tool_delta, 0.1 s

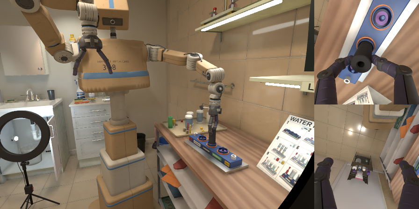R -275 15 747, 0 100 0, 86 0 52, 126, tips 0 -74 146, 0 74 147. L 302 354 883, -4 100 -6, 61 8 79, 28, tips 0 14 143, 0 -30 145. Base. Camera 1286, 0 22 98, 100 2 0

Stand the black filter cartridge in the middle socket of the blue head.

R500500500500500500500 L504503509498501500485t500473486i500549476 B500500500
